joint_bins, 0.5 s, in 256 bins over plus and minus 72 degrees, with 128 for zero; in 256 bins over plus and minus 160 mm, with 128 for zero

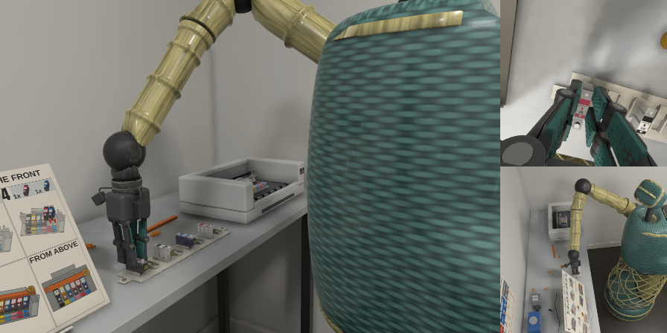R joints 128 -2 42 111 125 38 -105, 587 125 48, 0 0 -100, 5 -100 0, 17. Torso joints 594. Base. Camera -109 667 409, 56 -81 -20, -82 -57 -2

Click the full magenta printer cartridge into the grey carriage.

130 130 130 129 129 131 127 0 128 128 128 128
